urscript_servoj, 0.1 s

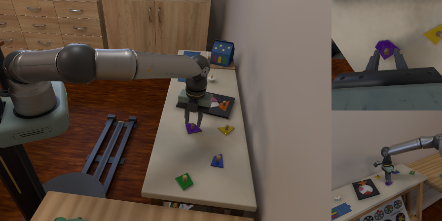R joints -116 -69 -110 85 -66 73 -39, 575 -263 36, 0 0 -100, 78 -62 0, 34. Torso joints 476. Base. Camera 233 -899 621, 28 75 -60, 94 -34 0
servoj([-2.0181, -1.2042, -1.9271, 1.4815, -1.1518, 1.2731, -0.6733])
rq_move(176)
set_torso([0.476])
set_base([0.000, 0.000, 0.0000])

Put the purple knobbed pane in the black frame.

servoj([-2.0205, -1.2162, -1.9379, 1.4851, -1.1636, 1.2588, -0.6678])
set_base([0.000, 0.000, -0.0001])
